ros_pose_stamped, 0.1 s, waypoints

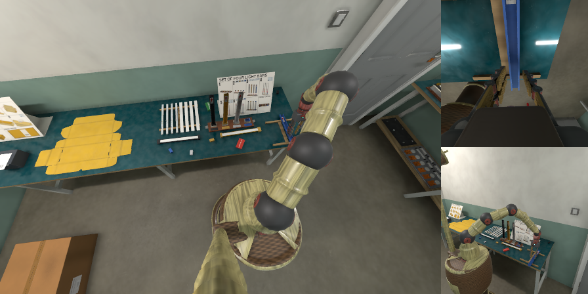R 509 -423 815, -26 0 -97, 0 -100 0, 40. Base. Head -9 64. Camera 40 176 1726, 43 -6 -90, -15 -99 0
pose: {position: {x: 0.5095, y: -0.4227, z: 0.8154}, orientation: {x: -0.992, y: 0.000, z: 0.130, w: 0.000}}
gripper: {position: 0.0403}
base: {forward: 0.0000, left: 0.0000, turn_left: 0.000}
head: {pan: -0.151, tilt: 1.121}

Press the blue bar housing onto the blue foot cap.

pose: {position: {x: 0.5087, y: -0.4225, z: 0.8084}, orientation: {x: -0.992, y: 0.001, z: 0.130, w: -0.001}}
base: {forward: -0.0004, left: 0.0006, turn_left: 0.001}
head: {pan: -0.141, tilt: 1.122}
